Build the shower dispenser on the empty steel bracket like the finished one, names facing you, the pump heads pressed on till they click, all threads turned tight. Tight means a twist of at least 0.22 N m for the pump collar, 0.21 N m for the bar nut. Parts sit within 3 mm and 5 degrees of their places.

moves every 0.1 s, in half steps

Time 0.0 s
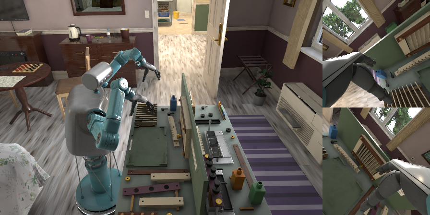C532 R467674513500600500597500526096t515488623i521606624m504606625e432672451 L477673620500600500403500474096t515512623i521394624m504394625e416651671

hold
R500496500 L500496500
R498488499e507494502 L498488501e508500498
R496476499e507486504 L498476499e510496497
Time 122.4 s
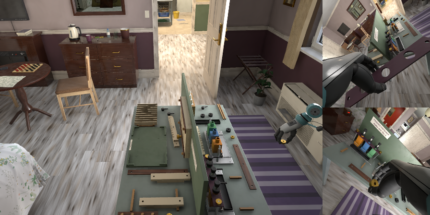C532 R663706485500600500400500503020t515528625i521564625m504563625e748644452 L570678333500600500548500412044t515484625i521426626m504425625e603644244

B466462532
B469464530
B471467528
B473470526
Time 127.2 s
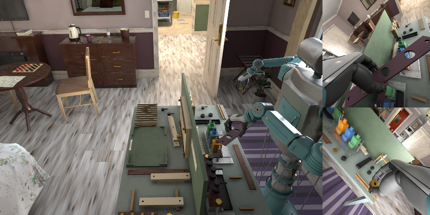C532 R651706638499600500402499482020t514528625i521564625m504563625e741644623 L591682476499600502571502430044t515484624i521426626m504425625e637647394

L491564595511464505500
L491566597511462505500
L489568597511462507500
L489568599511460509500
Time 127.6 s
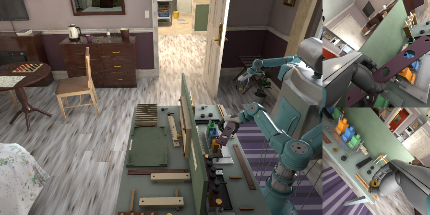C532 R651706638500600500402500482020t514528625i521564625m504563625e741644623 L588698499493599508588510454044t515484624i521426626m504425625e627659411

L489568599509460509500e470562613
L491568599509462509500e481556620
L491566599507462509500e494556625
L491566595507462509500e506554626
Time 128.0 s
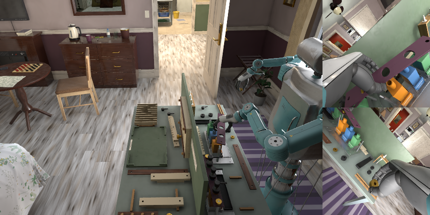C532 R651706638500600500402500482020t514528625i521564625m504563625e741644623 L585712520484598511597518482044t515484624i521426626m504425625e622671436

L493558581507468507500e514544609
L496548561505476508500e518532585
L497536532502486504500
L497526512500494502500
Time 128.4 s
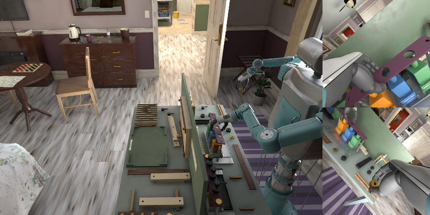C532 R651706638500600500402500482020t514528625i521564625m504563625e741645623 L584722533478597511598522499044t515484624i521426626m504425625e625679454

L498518502
L500510500
hold
L500500500
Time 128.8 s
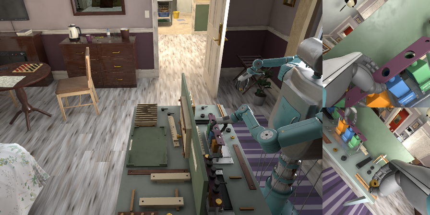C532 R651706638500600500402499482020t514528625i521564625m504563625e741645623 L584725534477597511597523501044t515484624i521426626m504425625e626680455

hold
hold
L500504500502500502500
L500508498
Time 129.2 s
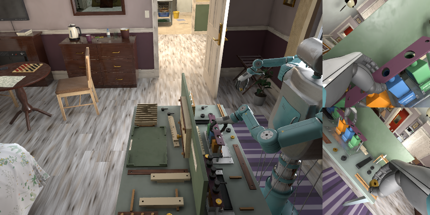C532 R651706638499600500402499482020t514528625i521564625m504563625e741645623 L584725534477597511597523501044t515484624i521426626m504425625e626680455

L500510498
L500510500
L500508500
hold
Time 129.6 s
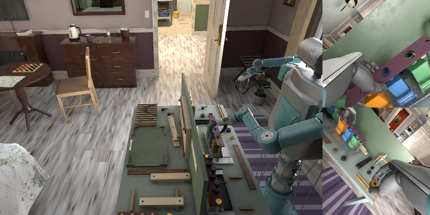C532 R651706638499600500402499482020t514528625i521564625m504563625e741645623 L584727534477597512597523501044t515484624i521426626m504425625e627681455

Rt502510497 L494500499
L490500499
L492500501501498494500
L496502502501500488500
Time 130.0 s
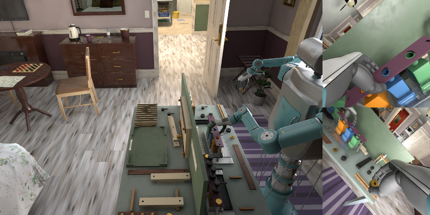C532 R651706638499600500402499482020t515529624i521564625m504563625e741645623 L583728533478597512598522502044t515484624i521426626m504425625e627681455

L496502500500500480500
L496504498500500474500
L498502500500500478500
hold
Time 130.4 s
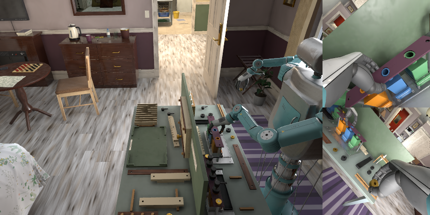C532 R651706638500600500402499482020t515529624i521564625m504563625e741645623 L582729533494599511600506502044t515484624i521426626m504425625e626680456

hold
L500500500500500498500
hold
hold
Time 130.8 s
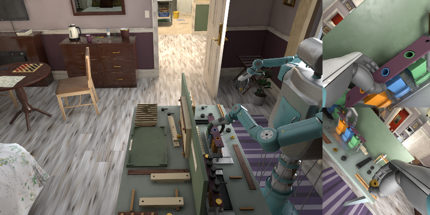C532 R651706638499600500402499482020t515529624i521564625m504563625e741645623 L583729534496599511600504501044t515484624i521426626m504425625e626679456

Rt500509498i500494498 L500498500500500498500
L498498498498500496500e494488503
L498498498498500496500
L502500498
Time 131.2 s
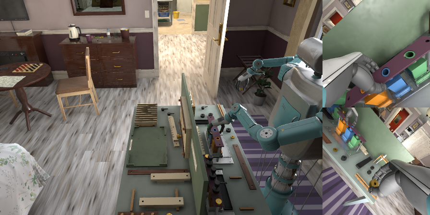C532 R651706638499600500402499482020t515528624i521564625m504562625e741644623 L582728533497599510600502501044t515484624i521426626m504425625e625678457

hold
L504502500
hold
L500500504
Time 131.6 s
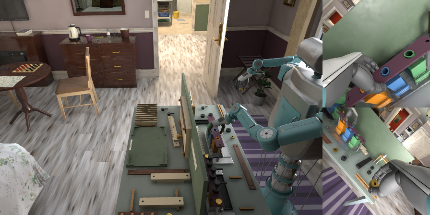C532 R651706638499600500402499482020t515528624i521564625m504562625e741645623 L583729533498599510600502501044t515484624i521426626m504425625e626678457

L498500504
L498500502
L498500498
hold
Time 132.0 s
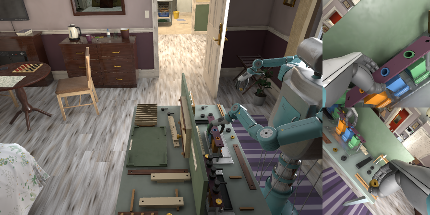C532 R651706638499600500402499482020t515528624i521564625m504562625e741645623 L583729534498599510600502501044t515484624i521426626m504425625e626678457

L498504498502500500500
L498506498504500500500
L500504498504500500500
L502502498
